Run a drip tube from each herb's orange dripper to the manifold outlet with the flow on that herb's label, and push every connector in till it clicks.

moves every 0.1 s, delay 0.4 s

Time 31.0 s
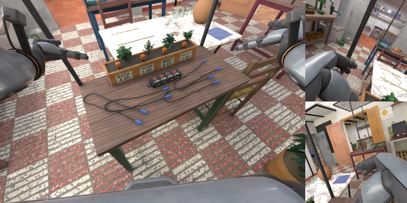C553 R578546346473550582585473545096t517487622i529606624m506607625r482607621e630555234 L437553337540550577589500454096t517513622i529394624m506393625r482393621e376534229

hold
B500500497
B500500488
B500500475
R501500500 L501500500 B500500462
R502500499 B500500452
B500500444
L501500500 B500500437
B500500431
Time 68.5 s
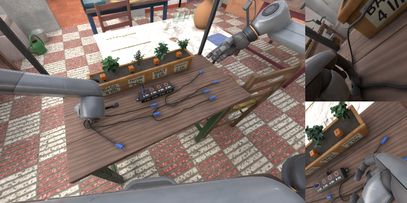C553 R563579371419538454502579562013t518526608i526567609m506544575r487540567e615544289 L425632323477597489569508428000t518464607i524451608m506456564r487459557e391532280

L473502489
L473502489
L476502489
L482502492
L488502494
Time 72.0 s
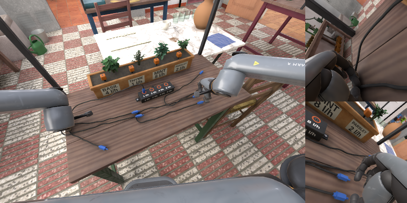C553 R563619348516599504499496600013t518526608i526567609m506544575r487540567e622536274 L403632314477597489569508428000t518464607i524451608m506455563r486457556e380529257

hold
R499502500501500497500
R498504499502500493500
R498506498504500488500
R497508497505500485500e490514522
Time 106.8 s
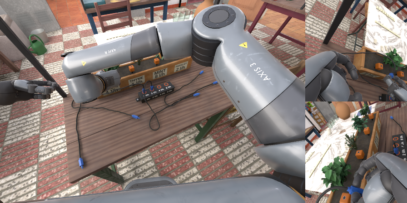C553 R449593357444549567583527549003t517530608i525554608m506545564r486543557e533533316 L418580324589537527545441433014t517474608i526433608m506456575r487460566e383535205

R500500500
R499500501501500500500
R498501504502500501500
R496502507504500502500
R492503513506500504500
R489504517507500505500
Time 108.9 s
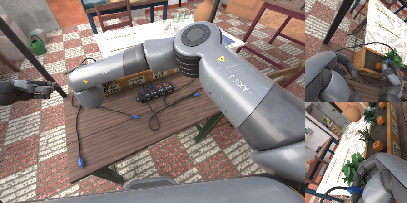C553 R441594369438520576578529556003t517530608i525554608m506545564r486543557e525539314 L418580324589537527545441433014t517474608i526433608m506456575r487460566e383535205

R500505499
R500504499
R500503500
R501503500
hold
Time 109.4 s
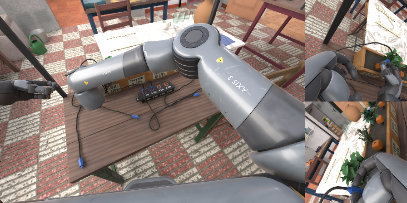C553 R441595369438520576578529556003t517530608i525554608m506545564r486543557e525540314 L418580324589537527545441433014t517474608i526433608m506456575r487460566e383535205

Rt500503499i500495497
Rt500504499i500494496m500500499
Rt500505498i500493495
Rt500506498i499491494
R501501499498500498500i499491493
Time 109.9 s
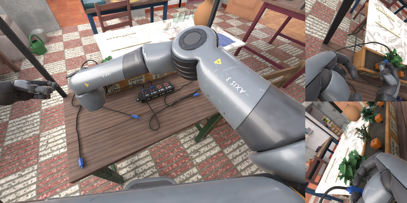C553 R441597369438520576578529556003t517530608i525554608m506545564r486543557e524541314 L418580324589537527545441433014t517474608i526433608m506456575r487460566e383535205

R502501498494500495500t500509498i499489493
R502501497491500493500
R503502496490500492500
R504502496490500491500
R504502496490500491500
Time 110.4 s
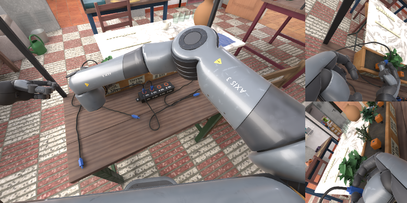C553 R441597368438521576578528556003t517530608i525554608m506545563r486543557e524541314 L418580324589537527545441433014t517474608i526433608m506456575r487460566e383535205

R503503497491500493500
R503503497493499495500
R502503498496499497500
hold
hold
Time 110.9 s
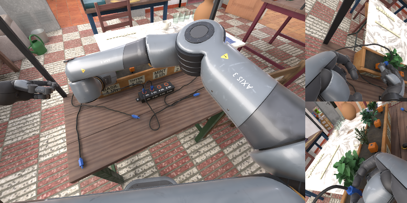C553 R442597367443543570582526551004t516528609i524553608m506545563r486543557e526538314 L418580324589537527545441433014t517474608i526433608m506456575r487460566e383535205

hold
hold
hold
hold
hold
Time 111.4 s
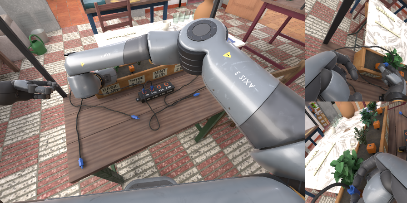C553 R443598366445550567583525550004t516528609i524553608m506545563r486543557e527538314 L418580324589537527545441433014t517474608i526433608m506456575r487460566e383535205

hold
hold
hold
hold
hold
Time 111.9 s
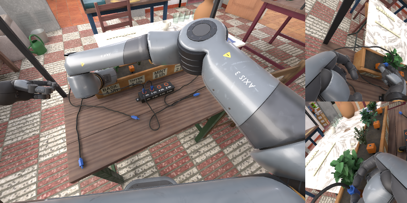C553 R443598366445550567583525550004t516528609i524553608m506545563r486543557e527538314 L418580324589537527545441433014t517474608i526433608m506456575r487460566e383535205

hold
Rt501513495i499488491
Rt503519492i499483486
R500502500t503520492i499482485
Rt503521492i499481484
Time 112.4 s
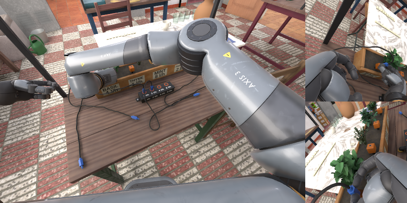C553 R443598366445550567583525550004t516528609i524553608m506545563r486543557e527538314 L418580324589537527545441433014t517474608i526433608m506456575r487460566e383535205

R500503500
hold
R500505500t503520492i499481483
R500506500
R501508500
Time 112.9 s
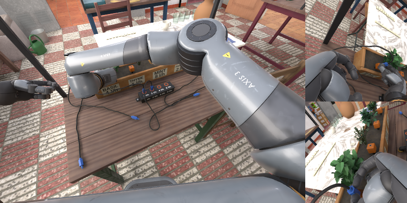C553 R442598366445550567583525550004t516528609i524553608m506545563r486543557e527538314 L418580324589537527545441433014t517474608i526433608m506456575r487460566e383535205

R501511501499500499500t503519493
R501514501
R500516500t505522488i499484490
R500517501
R499516502
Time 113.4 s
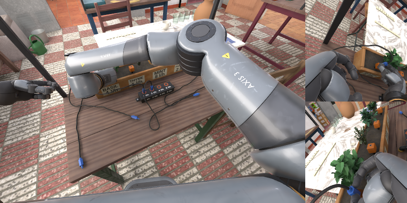C553 R442598367444549567583525550004t515528610i524552608m506545563r486543557e526538315 L418580324589537527545441433014t517474608i526433608m506456575r487460566e382535206

hold
hold
hold
R501509502
R501505501
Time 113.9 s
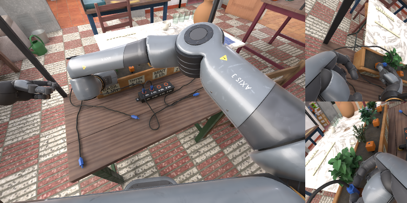C553 R442601367444549567583525550004t519528609i524553609m506545563r486543557e526540315 L418580324589537527545441433014t517474608i526433608m506456575r487460566e382535207

R501501501
R501498500
R501497500
hold
Ri499482486
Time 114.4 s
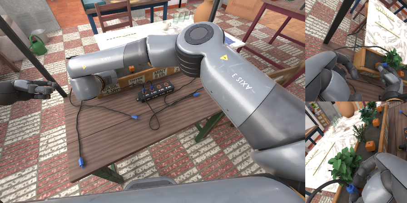C553 R443600367445550567583525550004t519528609i524553609m506545563r486543557e526539315 L418580324589537527545441433014t517474608i526433608m506456575r487460566e382535206

hold
hold
Rt502512495i499489493 L495500501
Rt500501500i500499500 L487500502
Rt500499500i500501500 L478500504
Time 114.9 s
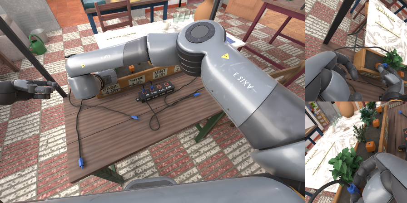C553 R443600366445551566583525550003t517529609i524553610m506545563r486543557e527539314 L418580323589537527545441433014t517474608i526433608m506456575r487460566e383535205

R502498500t500498500i500502500 L473500505
R504496497t500498499i500502499 L475500505
R507494492t500498499i500503500 L483500503
R512491487500500499500t500494499i501511499m500499504r500499503 L492500501
R515489483498499498500i501512500m500499507r500499505
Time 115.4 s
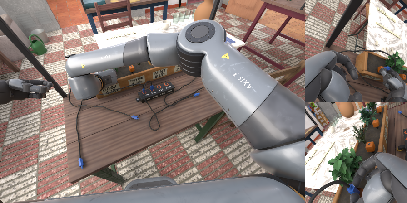C553 R443600366445551566583525550005t517528609i525554610m506545563r486543557e526539314 L412580325589537527545441433014t517474608i526433608m506456575r487460566e382535206

R516490480496498495500t500498499i501509499m500498507r500499505
R517491479494496491500t500503500m500500506r500499505
R517493478492495489500t500504500m500500505r500499505
R517493477490494487500r500499504
R518495477490493485500
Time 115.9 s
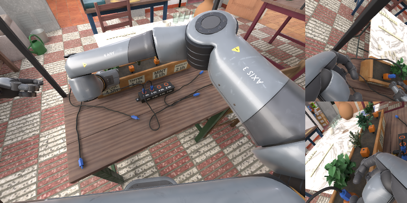C553 R447596361445552565583524550015t517522608i525564609m506544567r487542559e531534316 L404580326589537527545441433014t517474608i526433608m506456575r487460566e381535208

R518497478490493485500
R518502480489494486500
R517508481489494486500
R516514483490493485500
R516517484490493485500
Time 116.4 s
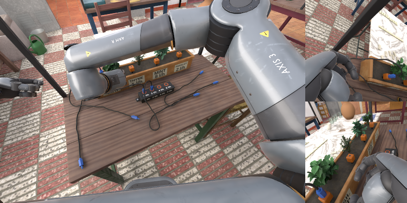C553 R458593348453572551582514556014t517525608i526568609m506543574r487541566e539526316 L404580326589537527545441433014t517474608i526433608m506456575r487460566e381535208

R516518484490494486500
R516519485489494486500
R516520485489493486500
R515521486490493486500
R512522488490493486500
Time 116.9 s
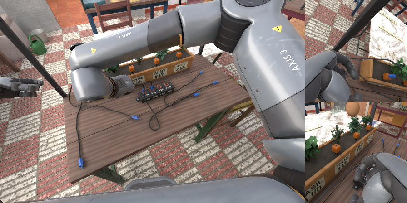C553 R468598337471591530576503564014t517525608i526568609m506543574r487541566e543525316 L404580326589537527545441433014t517474608i526433608m506456575r487460566e381535208

R510524489490494486500
R508524491491494487500
R506521493492495488500
R504515495494496491500
R503510497496497495500
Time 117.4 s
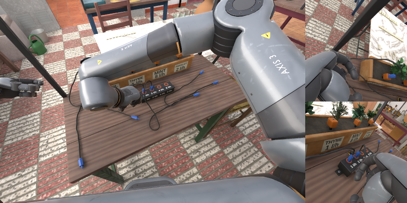C553 R477610328494599509567497574014t517525608i526568609m506543574r487541566e541529317 L404580326589537527545441433014t517474608i526433608m506456575r487460566e381535208

hold
R501501499
hold
hold
R499501501499500497500
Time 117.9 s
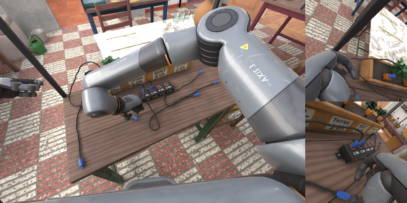C553 R481620324513599496560495580014t517525608i526568609m506543574r487541566e536534317 L404580326589537527545441433014t517474608i526433608m506456575r487460566e382535208

R499503501498500493500
R499506501496501489500
R498508501495501486500
R497509501495500485500
R497509501495500485500e470508488
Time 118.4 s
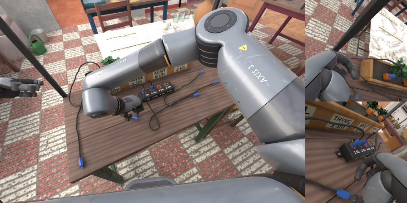C553 R481620324515599495560495580014t517525608i526568609m506543574r487541566e535535317 L404580326589537527545441433014t517474608i526433608m506456575r487460566e381535208

R498509501495500485500
R498509501495500487500
R500511500497500492500e490518495
R502513499499500497500e498519499
R502511500e502514501
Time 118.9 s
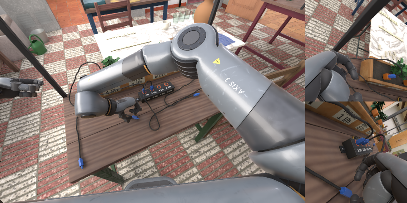C553 R480625324540591486558487580014t517525608i526568609m506543574r487541566e522540312 L404580326589537527545441433014t517474608i526433608m506456575r487460566e381535208

R501508500e502511501
R500504499 L500500500
Rt501500500
hold
hold
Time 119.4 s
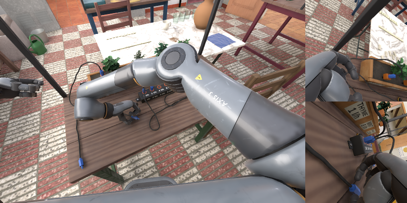C553 R481630324552584482556483581014t517525608i526568609m506543574r487541566e517549310 L404580326589537527545441433014t517474608i526433608m506456575r487460566e381535208

R500503500t501503500i499495500
Rt501504501e500506500
R501503500
Ri499495500
hold
Rt501502500i499495500
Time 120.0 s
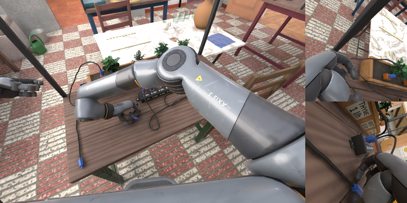C553 R480631324551584482556483581012t516527607i526567609m506543574r487541566e517550310 L404580326589537527545441433014t517474608i526433608m506456575r487460566e381535208

Rt501502500i499496500
Rt501503500i499496500
Rt501498501i499496501
Rt502501499i500498499
Rt502505498i500496498m500500497r500500497
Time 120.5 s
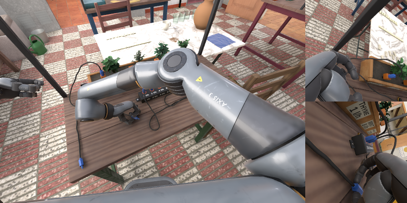C553 R481631325551584482556483581005t516530607i525560608m506543574r487541566e518551310 L404580326589537527545441433014t517474608i526433608m506456575r487460566e381535208

Rt502509496i499494496
Rt502508497m500500497r500500497
Rt501508498i499492497m500500497r500500497
Rm500500497
R500501499m500500497r500500497
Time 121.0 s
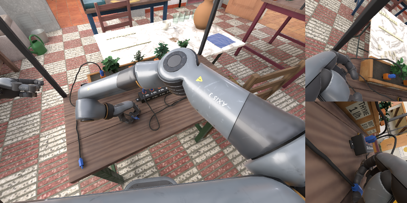C553 R481631325551584482556483581003t516531607i525557608m506544574r487541566e518551310 L404580326589537527545441433014t517474608i526433608m506456575r487460566e381535208

R500500499m500500497r500500497
R502494500e498489500
R505485500i499492495m500500497r500501497e501479502
R509474501501500502500t502506498m500500497e508467504
R515465502502499505500t502503499i500495497e515451504
